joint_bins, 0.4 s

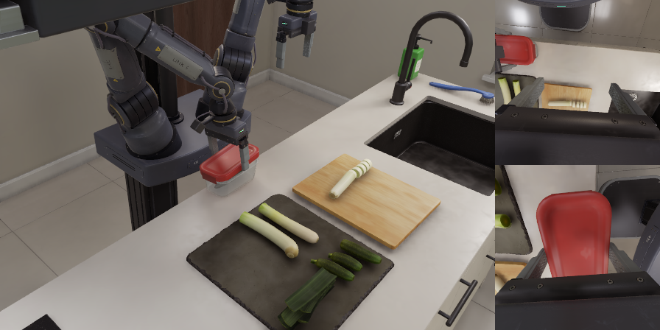R joints 6 17 33 127 -36 46 -40, 340 -105 76, 10 9 -99, -99 -3 -11, 97. L joints -38 5 -6 92 -17 94 32, 346 137 300, 0 0 -100, 0 100 0, 110. Torso joints 529. Camera 1047 -877 784, -53 63 -57, 75 66 4

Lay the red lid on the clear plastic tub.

112 140 122 123 110 141 149 207 128 128 128 128 128 128 128 255 128
